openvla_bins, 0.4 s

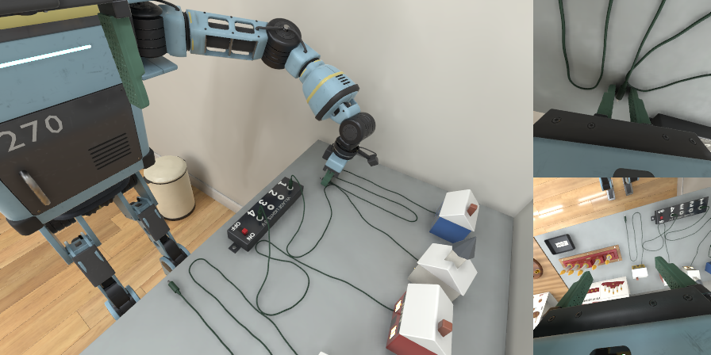R -158 -47 206, -1 74 67, 61 -53 59, 110. L 192 5 829, -20 64 74, -52 57 -64, 24. Base. Camera 1390, 2 -74 -67

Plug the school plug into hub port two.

128 128 128 128 128 128 255 128 128 128 128 129 128 1 128 128 128
